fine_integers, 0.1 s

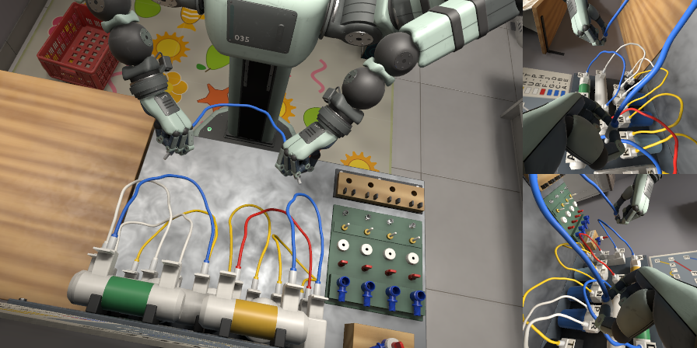R 457 -112 308, 47 -5 -88, 41 90 17, 2, tips 13 28 91, 15 49 93, 5 38 53, -8 36 47. L 458 124 309, 47 8 -88, -46 87 -16, 2, tips 14 -28 90, 15 -47 92, 5 -38 53, -8 -36 47. Base. Camera 755 46 956, -41 2 -91, -17 98 10
45667,-11184,30819,6193,25763,872,228,1341,2817,9069,1512,4855,9252,542,3754,5296,-848,3579,4713,45756,12410,30927,-6844,25595,-617,190,1362,-2808,9032,1527,-4742,9250,500,-3774,5303,-833,-3594,4651,0,0,0

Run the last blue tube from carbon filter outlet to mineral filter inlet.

47043,-9016,34965,4257,26163,1767,0,1643,4496,8148,1894,3250,8202,543,3757,5287,-843,3509,4737,47163,9439,35089,-4819,26160,-1622,0,1657,-4454,8069,1926,-3134,8149,500,-3783,5306,-831,-3598,4644,-6,-4,0
